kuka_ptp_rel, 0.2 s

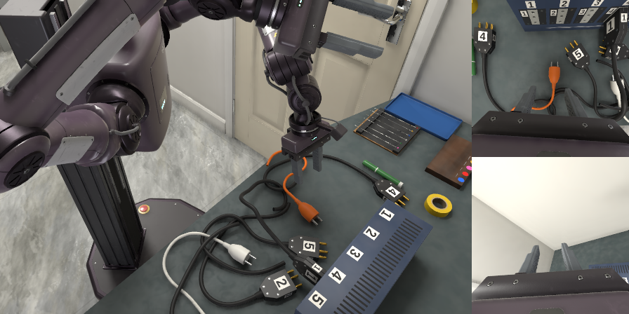R joints 12 128 43 114 -65 -1 10, 495 -300 1362, 97 -12 -21, -23 -71 -66, 42. L joints 115 -6 -105 79 -64 19 -49, 488 -152 915, 17 -19 -97, -76 -65 0, 54. Torso joints 606. Camera 326 -757 1609, -1 68 -73, 100 3 1

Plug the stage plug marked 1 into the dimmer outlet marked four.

L: PTP_REL {A1 0.17, A2 0.08, A3 0.19, A4 0.16, A5 -0.17, A6 0.08, A7 0.08}
